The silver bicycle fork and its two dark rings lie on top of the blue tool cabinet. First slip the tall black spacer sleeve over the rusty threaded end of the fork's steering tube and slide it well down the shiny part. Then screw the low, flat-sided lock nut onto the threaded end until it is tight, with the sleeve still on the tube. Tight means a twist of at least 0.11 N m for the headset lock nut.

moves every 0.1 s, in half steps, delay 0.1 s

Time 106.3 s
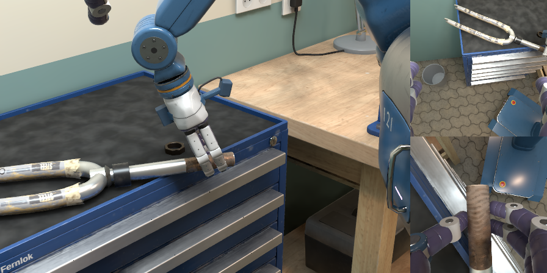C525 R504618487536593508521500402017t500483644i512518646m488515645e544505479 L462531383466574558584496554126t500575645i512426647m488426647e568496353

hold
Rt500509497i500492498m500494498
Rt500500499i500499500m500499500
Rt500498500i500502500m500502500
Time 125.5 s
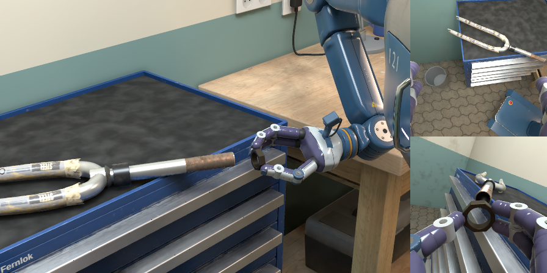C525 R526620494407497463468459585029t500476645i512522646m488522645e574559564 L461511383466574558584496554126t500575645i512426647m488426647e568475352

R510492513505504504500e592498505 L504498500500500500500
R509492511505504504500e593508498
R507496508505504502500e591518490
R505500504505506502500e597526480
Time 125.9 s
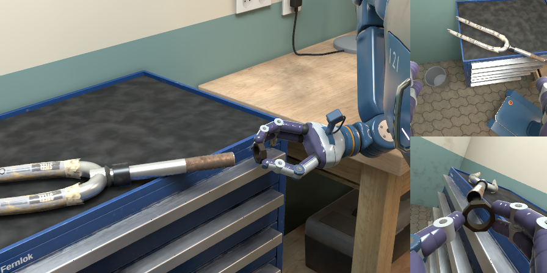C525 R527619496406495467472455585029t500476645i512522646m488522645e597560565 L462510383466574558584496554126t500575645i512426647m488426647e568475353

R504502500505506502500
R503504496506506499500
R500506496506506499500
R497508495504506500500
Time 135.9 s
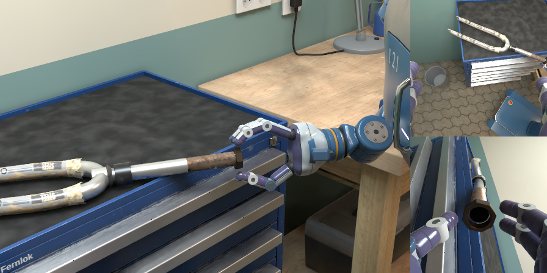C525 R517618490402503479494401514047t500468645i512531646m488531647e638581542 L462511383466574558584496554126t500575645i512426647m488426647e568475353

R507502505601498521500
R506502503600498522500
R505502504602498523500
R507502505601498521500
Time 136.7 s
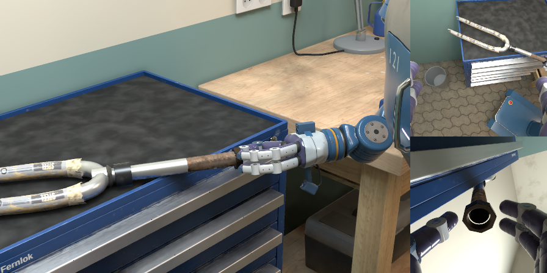C525 R517618490402503479520486403047t500468645i512531646m488531647e638581542 L462511383466574558584496554126t500575645i512426647m488426647e568475353

R507502505601498521500
R507502505601498521500
R506502503600498522500
R506502503601498521500
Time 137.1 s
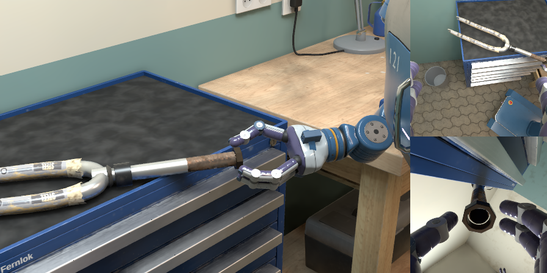C525 R517618490402502479519559422047t500468645i512531646m488531647e638581543 L462511383466574558584496554126t500575645i512426647m488426647e568475353

R506502503601498521500
R507502505601498521500
R506502506602498523500
R506502506602498523500
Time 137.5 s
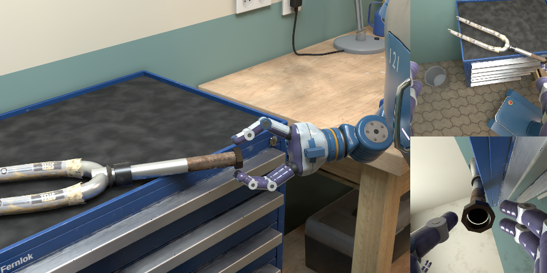C525 R517618490402503479506599486047t500468645i512531646m488531647e638581542 L462511383466574558584496554126t500575645i512426647m488426647e568475353

R507502505600498522500
R506502503601498521500
R506502503604498522500
R506500503602498523500
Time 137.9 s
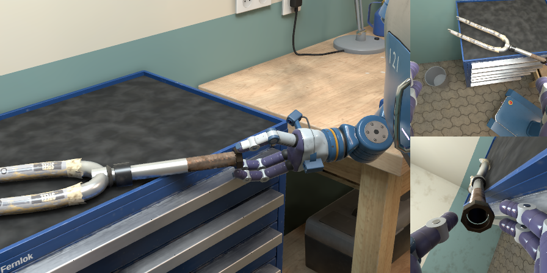C525 R517618490402503479490581558047t500468645i512531646m488531647e639581542 L462511383466574558584496554126t500575645i512426647m488426647e568475353

R507502505600498522500
R506502506600498522500
R505502504601498521500
R506502503583498518500
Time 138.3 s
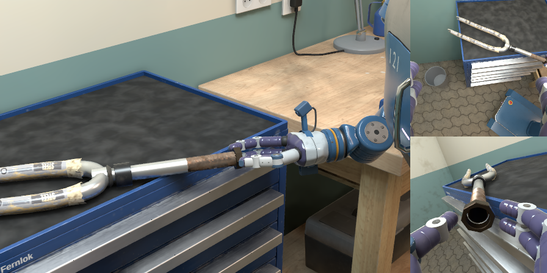C525 R517618490402502479480515597047t500468645i512531646m488531647e639581542 L462511383466574558584496554126t500575645i512426647m488426647e568475353

R506502503543500511500
R507502505511500503500
R507502505502500499500
hold
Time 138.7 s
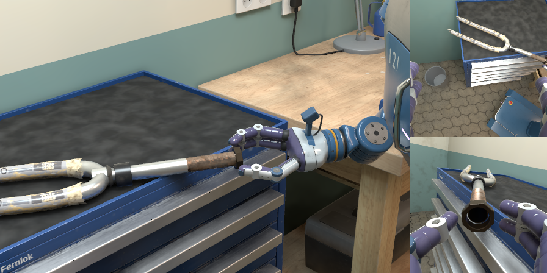C525 R517618490402502479479477595047t500468645i512531646m488531647e639582541 L462511383466574558584496554126t500575645i512426647m488426647e568475353

R505502504
hold
Rt500502500i500499500m500498500
R505502504t500507499i500495499m500494499
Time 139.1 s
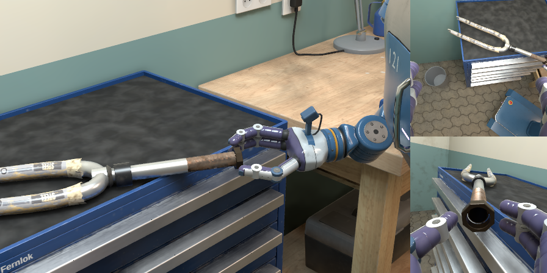C525 R517618490402503479479477595047t500468645i512531646m488531647e639581542 L462511383466574558584496554126t500575645i512426647m488426647e568475353

R502502503t500505500i500495500m500495500
Rt500504500m500495500
Rt500504501i500496501m500495501
Ri500496500m500495500
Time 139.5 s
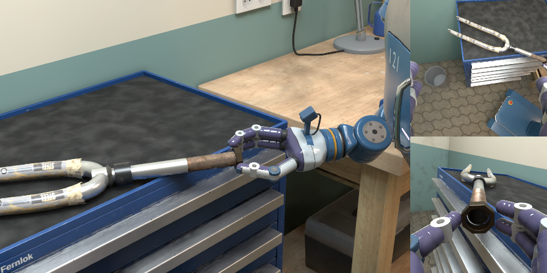C525 R516618490402503479479477595036t500473645i512527646m488526647e639582541 L462511383466574558584496554126t500575645i512426647m488426647e568475353

Rt500499500i500495500m500495500
Ri500495500m500499500
Rt500502499i500499500m500498499
Rt500511497i500495498m500493497
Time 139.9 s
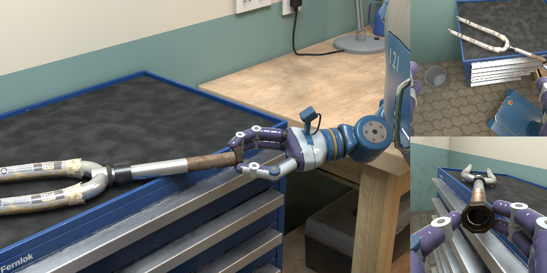C525 R516618490402503479479477595033t500473646i512523647m488523647e639582542 L462511383466574558584496554126t500575645i512426647m488426647e568475353

Rt500518495i500490497m500488496
Rt500515496m500490497
R507500505479502496500t500516495i500489497m500488497
R507498505437502485500t500515495
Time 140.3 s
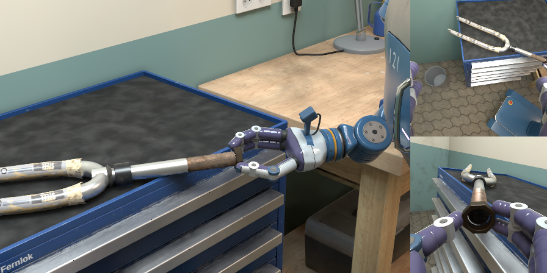C525 R516618490402503479479479596029t500476645i512523646m488522646e639582541 L462511383466574558584496554126t500575645i512426647m488426647e568475353

R507496505404504480500
R507498505394504479500t500517494i500487496m500486496
R507500505391504477500t500519493i500485495m500485495
R507500505392504476500t500521492i500483494m500483494
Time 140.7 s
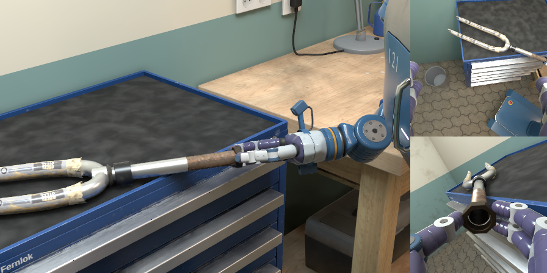C525 R516618490402502479483549585029t500476645i512523646m488522647e638582542 L462511383466574558584496554126t500575645i512426647m488426647e568475353

R506500503391504477500
R507500505391504477500
R507500505389504478500t500520492
R506502503393504477500
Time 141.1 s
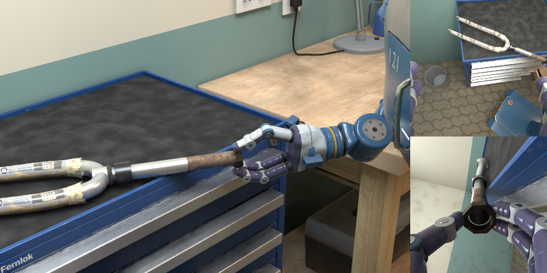C525 R516618490402503479499598520028t500477645i512523646m488522646e638581543 L462511383466574558584496554126t500575645i512426647m488426647e568475353

R506502503393504477500
R506500503392504478500
R507500505389504478500
R507500505391502477500
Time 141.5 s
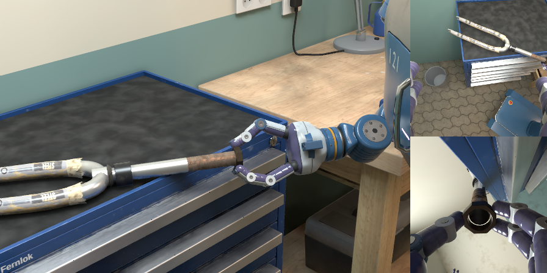C525 R516618490402502480514579441028t500477645i512523646m488522646e639582541 L462511383466574558584496554126t500575645i512426647m488426647e568475353

R507502505393502477500
R507502505391504477500
R506500503392504476500
R506500503391504477500
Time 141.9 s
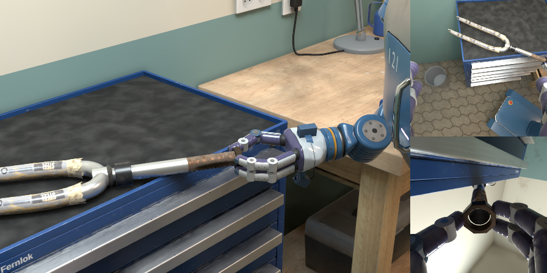C525 R516618490402503479521507402028t500477645i512523646m488522646e638582542 L462511383466574558584496554126t500575645i512426647m488426647e568475353

R507502505393504477500
R506502506393504477500
R506502503391504477500
R506500503391504477500
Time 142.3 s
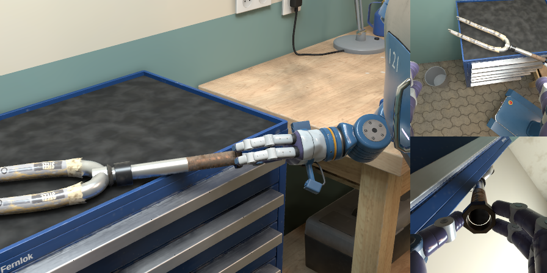C525 R516618490402503479513430430028t500477645i512523646m488522646e638582542 L462511383466574558584496554126t500575645i512426647m488426647e568475353

R506500503393502477500
R507502505393502477500
R506504506389504478500
R506504503391504477500
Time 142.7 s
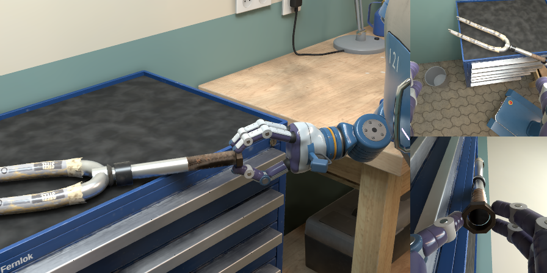C525 R516618490402503479496400504028t500476645i512522646m488521646e638582543 L462511383466574558584496554126t500575645i512426647m488426647e568475353

R506504503411502481500t500512496i500491497m500491497
R506504503456502490500t500501500i500499500m500499500
Rt500498500i500502500m500502500
R506502503500500500500t500496500i500504500m500504500
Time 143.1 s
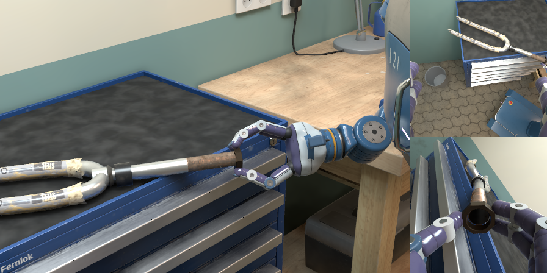C525 R516618490402503479487416553031t500475645i512523646m488522646e639583541 L462511383466574558584496554126t500575645i512426647m488426647e568475353

Rt500494500i500506500m500507500
Rt500494500i500506500m500508500
Rt500497500m500505500
Ri500502500m500502500
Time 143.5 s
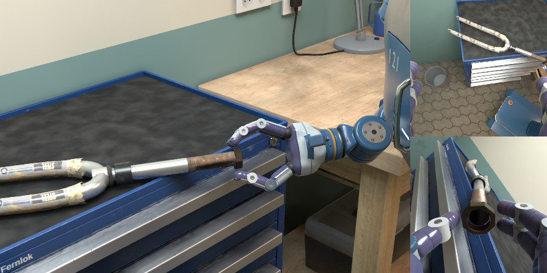C525 R516618490402502479487416553043t500469645i512529646m488529647e639583541 L462511383466574558584496554126t500575645i512426647m488426647e568475353

R507504505521500504500
R507504505565498514500
R506502506599498520500
R505502504607498523500
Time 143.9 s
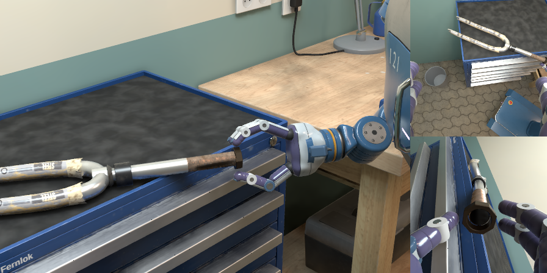C525 R516618490402502479493403523045t500469645i512530646m488530647e639583541 L462511383466574558584496554126t500575645i512426647m488426647e568475353

R506502503609498523500
R507502505609498523500
R507502505609498523500
R507502505611498522500
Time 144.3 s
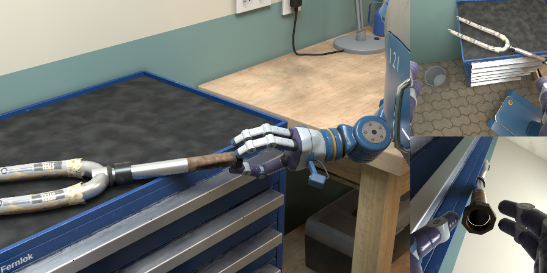C525 R516618490402502479510417445045t500469645i512530646m488530647e639583541 L462511383466574558584496554126t500575645i512426647m488426647e568475353

R506502503609498523500
R506502503612498524500
R507502505609498523500
R507502505609498523500
